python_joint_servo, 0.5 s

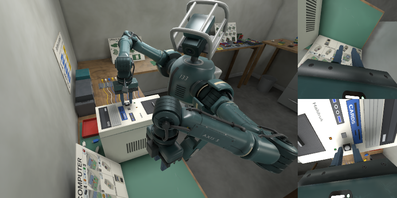R joints 122 9 -102 88 -59 88 -15, 414 19 294, 0 -4 -100, 100 -2 0, 29. L joints 127 70 -103 99 106 -110 38, 400 390 325, 0 0 -100, -14 99 0, 27. Torso joints 339. Base. Camera 534 601 759, -30 -74 -60, -93 37 2
right.servo_j([2.131, 0.154, -1.784, 1.527, -1.022, 1.528, -0.260])
right.gripper.move(0.029)
left.servo_j([2.223, 1.230, -1.793, 1.733, 1.857, -1.925, 0.671])
left.gripper.move(0.027)
torso.move(0.339)
base.move(0.000, 0.000, 0.000)

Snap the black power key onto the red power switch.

right.servo_j([2.135, 0.175, -1.769, 1.538, -1.018, 1.518, -0.262])
base.move(0.000, 0.000, 0.001)
